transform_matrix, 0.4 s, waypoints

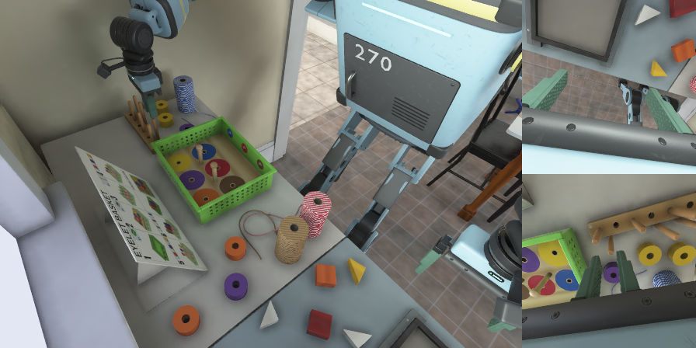R 466 -472 811, 2 1 -100, -11 -99 -1, 22. L 358 332 867, 0 0 -100, 0 -100 0, 110. Base. Camera 726 223 1327, -48 -46 -75, -73 68 6
right matrix: 0.994 -0.113 0.015 0.466 -0.113 -0.994 0.005 -0.472 0.015 -0.007 -1.000 0.811; gripper: 0.022
left matrix: 1.000 0.000 0.000 0.358 0.000 -1.000 0.000 0.332 0.000 0.000 -1.000 0.867; gripper: 0.110
base: 0.000 0.000 0.000

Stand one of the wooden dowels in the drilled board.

right matrix: 0.994 -0.110 0.013 0.465 -0.110 -0.994 0.001 -0.475 0.013 -0.003 -1.000 0.765
left matrix: 1.000 0.000 0.000 0.358 0.000 -1.000 -0.001 0.332 0.000 0.001 -1.000 0.867
